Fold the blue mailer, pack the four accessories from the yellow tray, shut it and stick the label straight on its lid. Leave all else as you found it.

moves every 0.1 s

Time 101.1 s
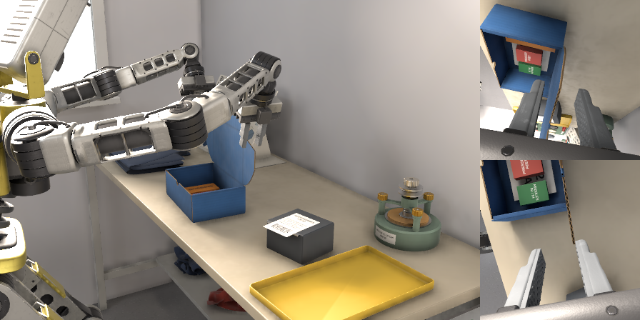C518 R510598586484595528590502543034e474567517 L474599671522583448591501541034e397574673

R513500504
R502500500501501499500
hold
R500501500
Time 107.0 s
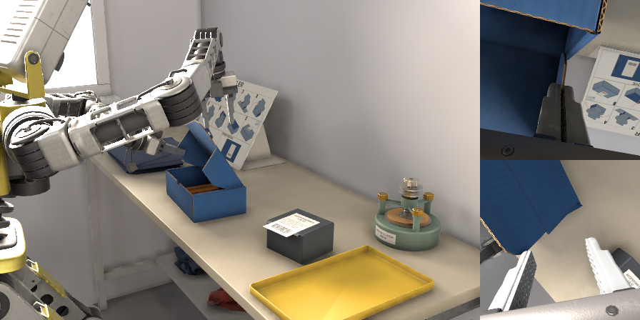C518 R488586596510599510597489520054e471555520 L459620641583540538459500591002e377593683

R481499551492482501500
R479503549494485501500
R478509542496489501500
R477515531497493500500
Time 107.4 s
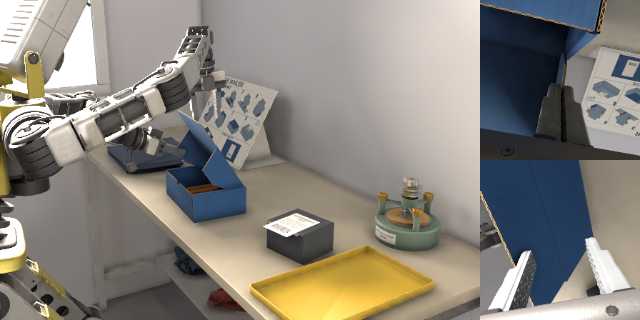C518 R478588615506600503591493540054e463554544 L459620641584540538459500591002e377593683

R477521516
R479528506
R487535501 L501501500
R494535500
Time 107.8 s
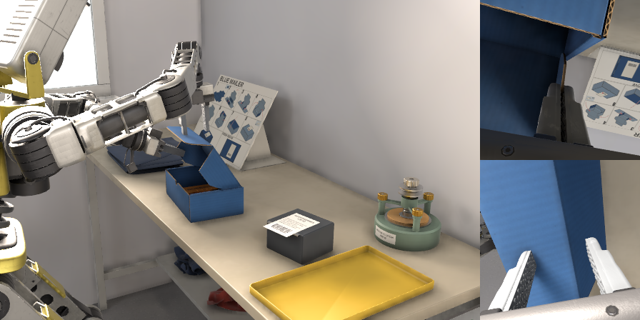C518 R471599617506600502591493542054e463558546 L459620641584539538459501591002e376593683

R498522500
hold
hold
hold
L501500500500500502516
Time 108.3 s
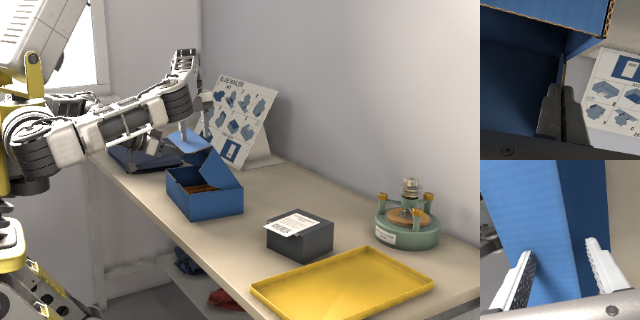C518 R471602617507600502591493542054e465561545 L459620641584539538459501591002e376593683

hold
hold
hold
L498503500498500505500
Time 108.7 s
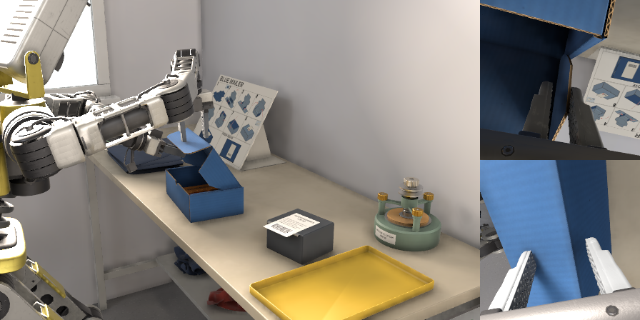C518 R470602617506600502591493542054e465561545 L459620641583541538459500591018e377593683

L492511497493500516500
L485515498491501524500
L480512506495504525500
L481505517500510519500
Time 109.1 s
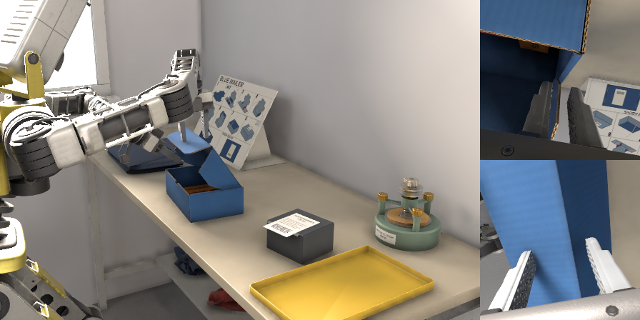C518 R470602617506600502591494542054e465561545 L455624641571563532460498592018e375588684

L489499527503519509500
L498496532503526501482
L506496530503530497500
L515497525503531498500
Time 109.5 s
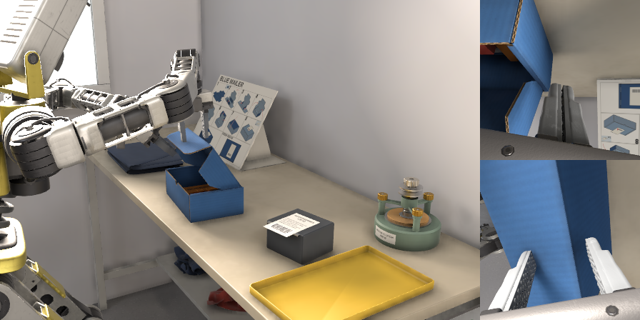C518 R470602617506600502591493542054e465561545 L452624654572569510496490599000e352584687

L524499519503530503500
L531500514504529508500
L535501510506528512500
R501504500501500499500 L537502507506528514500e556492495
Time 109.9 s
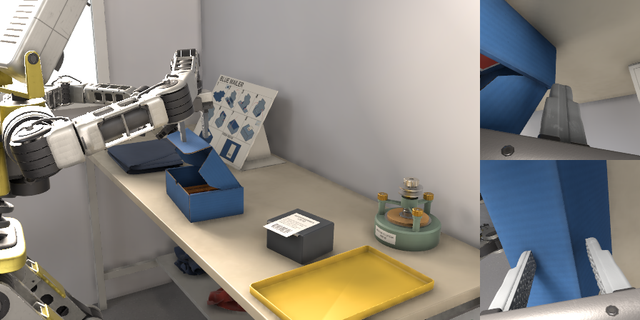C518 R470602617506600502591494542054e465561545 L464624661563576484539487591000e360581687

R499510499503500496500 L538504501505527515500
R497515498504501494500 L538504495505525515500
R496516497504501493500 L536505487504521515500
R496515497503501493500 L533505484503517514500
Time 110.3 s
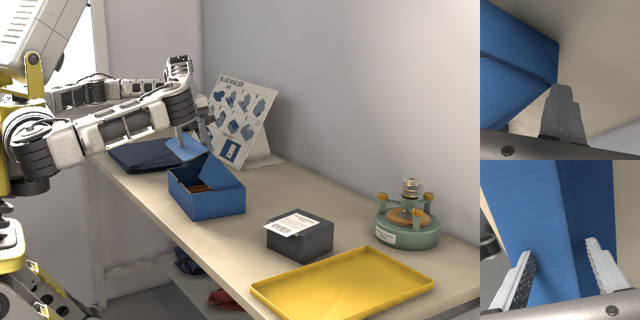C518 R468607617513599506590485541054e467562542 L480625659535589471571495570000e389579679

R498512497502501495500 L531508478502514513500
R500507498 L529511470502512511500
R502504499501500499500 L524515462502508507500
L518517457
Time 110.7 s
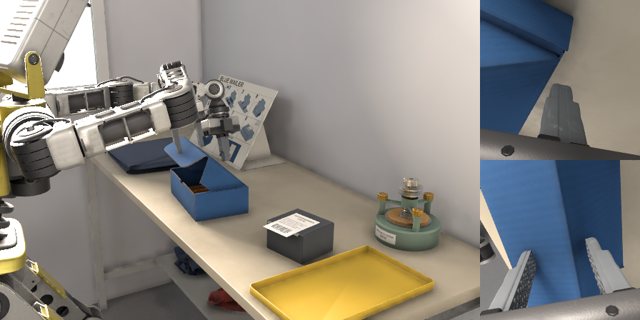C518 R467610616517598508589481541054e467563541 L491628648516593468583505556000e412580659

Re501500498 L510517460501500501500e511504485
L502514467
R503507500501501499500 L497510476
R505516502502501497500 L497508488
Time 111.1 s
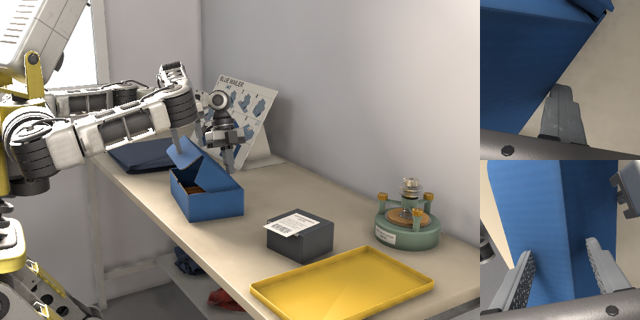C518 R467610616517598508589481541055e467563540 L495634633514594469583505555000e415581655

R507523502502500495500
R506525502503500494500
R503524500505500491500 L498503499
R499522498507501486500
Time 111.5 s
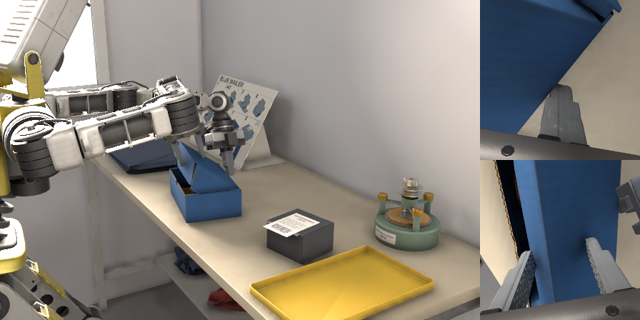C518 R468620617526596512587472540055e469566540 L495635631514594469583505555000e415581655

R495519496509501481500
R491516494510500478500
R492510495508500482500
R495504497504500492500
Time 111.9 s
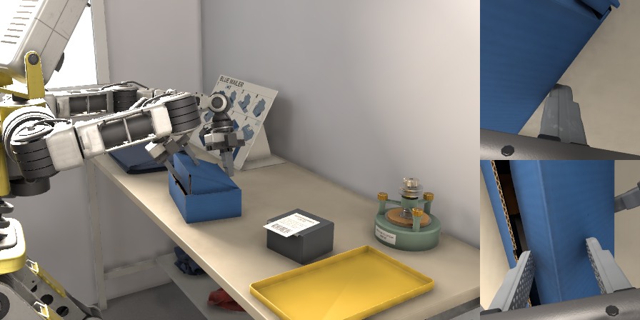C518 R465626615550584522576446535055e469566539 L494635630514594469583506555000e415581655

hold
hold
R500501500500500500500
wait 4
L501500501
